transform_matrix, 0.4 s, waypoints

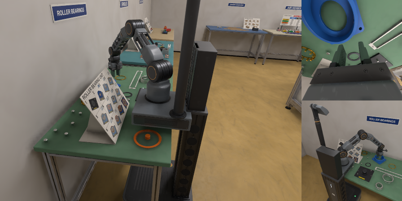R 426 -371 114, 0 1 -100, -62 -78 0, 36. Base. Camera 7 1005 677, 8 -87 -49, -99 -12 5
matrix: 0.783 -0.622 -0.001 0.426 -0.622 -0.783 0.007 -0.371 -0.005 -0.005 -1.000 0.114; gripper: 0.036
base: 0.000 0.000 0.000

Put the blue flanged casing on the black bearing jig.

matrix: 0.717 -0.697 -0.005 0.424 -0.697 -0.717 0.003 -0.387 -0.006 0.001 -1.000 0.082
base: 0.000 0.000 -0.001
